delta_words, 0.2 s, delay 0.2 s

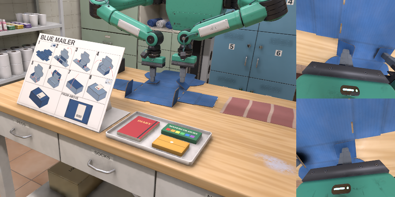R 43 449 1330, 0 100 0, -93 0 38, 0. L 186 424 1270, 0 100 1, -92 0 39, 0. Base. Camera 468, 2 39 92, 100 -4 0

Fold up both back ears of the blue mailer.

R down 8 away 1 tipaway 0 L left 6 down 31 away 3 tipaway 0
